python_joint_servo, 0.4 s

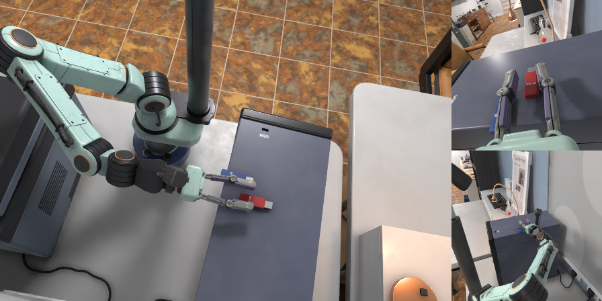R joints -111 -46 -80 128 -31 19 129, 248 234 425, -1 99 -12, 100 1 -1, 24. Camera 433 190 979, -42 0 -91, -16 98 8
arm.servo_j([-1.940, -0.802, -1.388, 2.231, -0.540, 0.331, 2.255])
arm.gripper.move(0.024)

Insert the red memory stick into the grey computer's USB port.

arm.servo_j([-1.986, -0.834, -1.461, 2.271, -0.543, 0.296, 2.173])
